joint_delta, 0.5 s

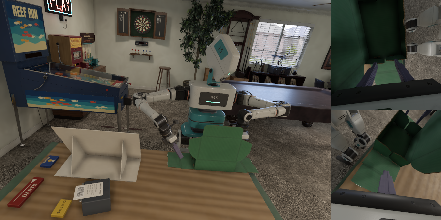R joints 77 68 -84 101 -68 66 -88, 454 -232 877, 4 54 -84, 90 34 26, 0. L joints 97 30 -96 103 -84 86 -17, 434 100 909, 0 0 -100, -100 -1 0, 64. Torso joints 326. Base. Camera 1368 -394 1548, -92 4 -38, 1 100 9

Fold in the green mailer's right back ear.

R569483462525385595293500 L502498486500498490502501 B500500500
